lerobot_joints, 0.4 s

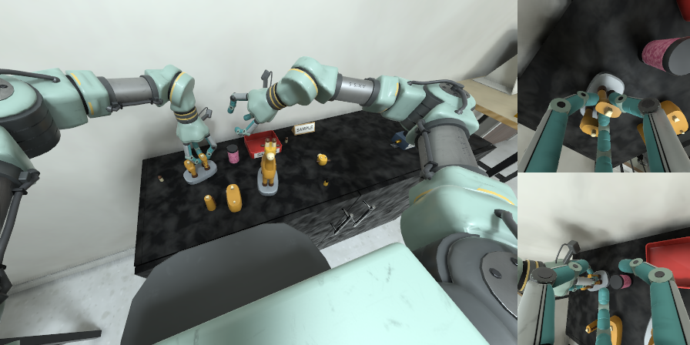R joints 89 51 -82 117 -127 60 7, 573 -126 181, 58 51 -64, -38 -52 -76, 51, tips 0 -34 146, 29 17 146, -29 17 147. L joints 103 7 -114 70 -94 89 -73, 568 19 66, -3 -1 -100, -23 -97 2, 19, tips 0 17 146, 14 -8 145, -16 -9 146. Torso joints 276. Base. Camera 98 -27 505, 60 -21 -78, -33 -95 0
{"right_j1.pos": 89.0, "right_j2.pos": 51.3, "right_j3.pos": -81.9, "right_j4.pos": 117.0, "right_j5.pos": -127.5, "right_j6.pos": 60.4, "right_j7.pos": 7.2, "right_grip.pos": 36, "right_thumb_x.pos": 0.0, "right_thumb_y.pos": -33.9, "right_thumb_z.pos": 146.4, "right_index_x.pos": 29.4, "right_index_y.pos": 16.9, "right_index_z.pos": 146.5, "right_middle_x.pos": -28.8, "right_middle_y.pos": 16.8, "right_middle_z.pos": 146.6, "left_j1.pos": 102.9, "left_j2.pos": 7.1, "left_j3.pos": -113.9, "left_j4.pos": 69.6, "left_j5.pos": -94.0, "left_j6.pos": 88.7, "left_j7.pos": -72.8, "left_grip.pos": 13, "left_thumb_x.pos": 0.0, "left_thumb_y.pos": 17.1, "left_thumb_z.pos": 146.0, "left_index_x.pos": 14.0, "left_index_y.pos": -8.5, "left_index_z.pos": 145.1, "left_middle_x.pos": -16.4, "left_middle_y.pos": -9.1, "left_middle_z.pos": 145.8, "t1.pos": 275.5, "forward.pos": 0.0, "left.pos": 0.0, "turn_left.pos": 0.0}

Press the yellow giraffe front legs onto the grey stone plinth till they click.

{"right_j1.pos": 89.0, "right_j2.pos": 51.2, "right_j3.pos": -82.0, "right_j4.pos": 116.5, "right_j5.pos": -127.2, "right_j6.pos": 60.3, "right_j7.pos": 6.9, "right_grip.pos": 36, "right_thumb_x.pos": 0.0, "right_thumb_y.pos": -34.1, "right_thumb_z.pos": 145.9, "right_index_x.pos": 29.2, "right_index_y.pos": 17.0, "right_index_z.pos": 146.5, "right_middle_x.pos": -29.3, "right_middle_y.pos": 16.8, "right_middle_z.pos": 146.2, "left_j1.pos": 101.2, "left_j2.pos": 6.8, "left_j3.pos": -114.3, "left_j4.pos": 68.9, "left_j5.pos": -94.4, "left_j6.pos": 87.6, "left_j7.pos": -72.5, "left_grip.pos": 2, "left_thumb_x.pos": -1.0, "left_thumb_y.pos": -2.9, "left_thumb_z.pos": 134.9, "left_index_x.pos": -4.9, "left_index_y.pos": 3.5, "left_index_z.pos": 133.1, "left_middle_x.pos": 7.7, "left_middle_y.pos": 8.9, "left_middle_z.pos": 127.8, "t1.pos": 275.2, "forward.pos": 0.0, "left.pos": 0.0, "turn_left.pos": 0.0}
